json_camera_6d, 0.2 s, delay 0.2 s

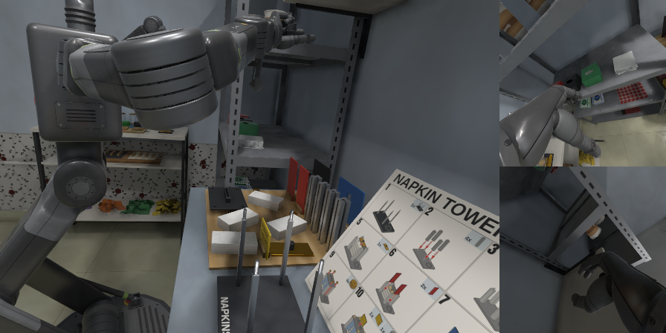R 142 -337 689, 93 -19 32, -37 -50 79, 40, tips 15 19 124, 24 75 125, 6 74 125, -10 40 66, -21 39 60. L -324 -411 1211, -9 95 30, -88 6 -46, 96, tips 15 12 123, 21 -106 124, 4 -106 125, -13 -107 122, -28 -104 102. Base. Camera 399, 9 -95 -30
{"right": {"position": [0.142, -0.337, 0.689], "rotation": [-0.011, 0.847, 0.531, -0.370, -0.497, 0.785], "gripper": 0.040, "thumb": [0.015, 0.019, 0.124], "index": [0.024, 0.075, 0.125], "middle": [0.006, 0.074, 0.125], "ring": [-0.010, 0.040, 0.066], "little": [-0.021, 0.039, 0.060]}, "left": {"position": [-0.324, -0.411, 1.211], "rotation": [0.459, 0.306, -0.834, -0.883, 0.061, -0.465], "gripper": 0.096, "thumb": [0.015, 0.012, 0.123], "index": [0.021, -0.106, 0.124], "middle": [0.004, -0.106, 0.125], "ring": [-0.013, -0.107, 0.122], "little": [-0.028, -0.104, 0.102]}, "base": [0.000, 0.000, 0.000]}

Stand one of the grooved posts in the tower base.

{"right": {"position": [0.162, -0.206, 0.625], "rotation": [-0.551, 0.359, 0.753, 0.350, -0.720, 0.599], "gripper": 0.040, "thumb": [0.015, 0.020, 0.124], "index": [0.024, 0.074, 0.125], "middle": [0.006, 0.074, 0.125], "ring": [-0.010, 0.040, 0.065], "little": [-0.021, 0.039, 0.059]}, "left": {"position": [-0.324, -0.411, 1.211], "rotation": [0.459, 0.308, -0.833, -0.883, 0.061, -0.465], "gripper": 0.096, "thumb": [0.015, 0.012, 0.123], "index": [0.021, -0.106, 0.124], "middle": [0.004, -0.106, 0.125], "ring": [-0.013, -0.107, 0.122], "little": [-0.028, -0.104, 0.102]}, "base": [0.000, 0.000, 0.000]}
